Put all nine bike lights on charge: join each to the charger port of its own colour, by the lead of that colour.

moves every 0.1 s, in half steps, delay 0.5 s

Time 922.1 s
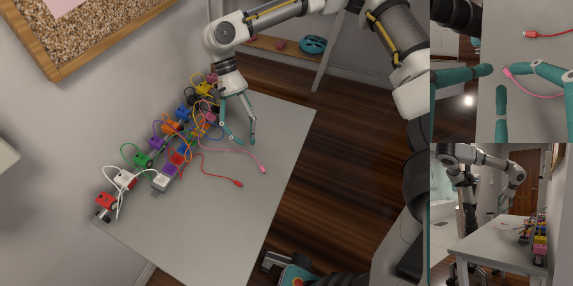C552 R521637358530580448460560570026t500481700i517510700m483510700e587553404

hold
hold
hold
hold
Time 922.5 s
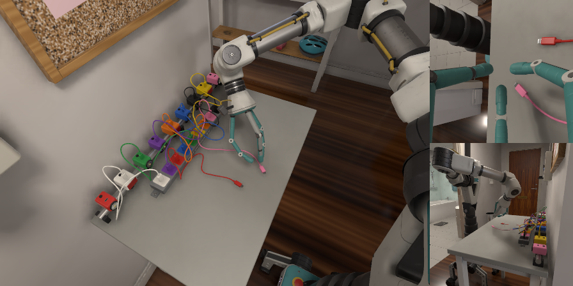C552 R527648350530570435471571564026t500481700i517510700m483510700e590563406

R507506503t500503499i497498499m503498499
R514516510500502500500t500508497i491495497m509495497
R523534519t500502499i498499499m502499499
R527546522500504500500t500498501i502501501m498501501
R523554519502504500500
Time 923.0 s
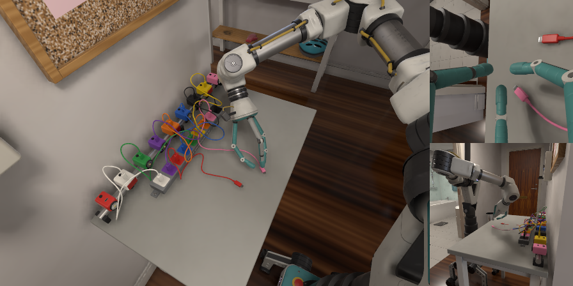C552 R528652349529568433473573563026t500481700i517510700m483510700e591566407

R516554512502506500500
R507542505
R504530499t500503500i498499500m502499500e502524502
R502516498t500505500i496498500m504498500e504520501
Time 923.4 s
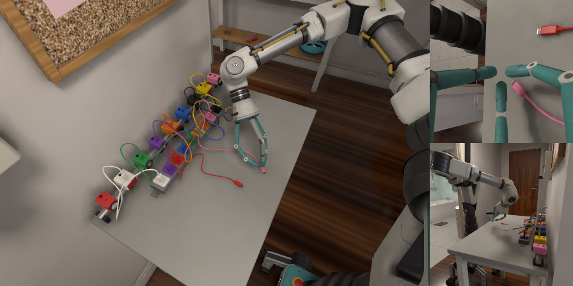C552 R530656351528568432473573563016t500485698i512507698m488507698e593567407

Rt500505500i496498500m504498500
Rt500505500i496499500m504499500
R500502498t500505500i500502500m500502500
R500504498t500505500
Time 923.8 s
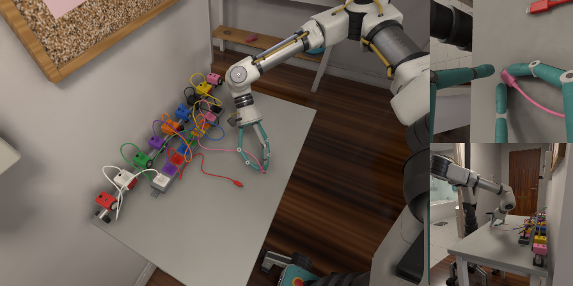C552 R533665354527568432475573564021t500483699i515508699m485508699e594571408

R500506500t500505500
R500506500t500501500i500503501
R500508502t500504498i495501499m506501499
R500508502t500508496i489498497m511498497
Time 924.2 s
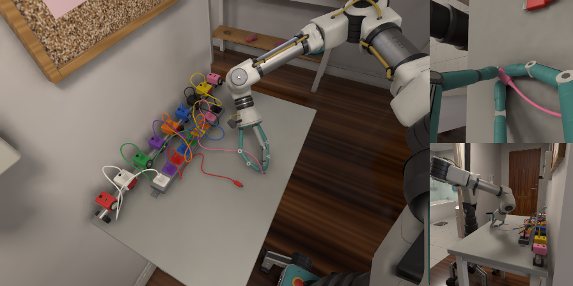C552 R533666354526568432475573564010t500490699i512505699m488505699e595573408

R500508502t500510496i488499497m512499497
hold
R500506500i489501497
Rm511501497
